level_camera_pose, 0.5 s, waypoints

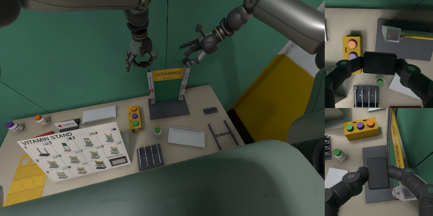R 123 382 521, -69 72 -8, -10 1 99, 18, tips 0 -20 143, 23 89 140, 0 16 146, -23 81 144. L -93 389 504, -5 98 19, 98 2 17, 34, tips 0 27 145, 23 -78 145, 0 -24 146, -23 -78 145. Base. Camera 785, 0 84 54, 100 0 0
R531595380431572492490501599018t500500500i500500500m500500500r500500500 L477597376495598519598502517034t500500500i500500500m500500500r500500500 B500500500

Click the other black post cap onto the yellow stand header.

R530595380431572492490501599003t500534481i500501500m500449459 L476597376495598519598501517019t500481494m500530487 B500482500
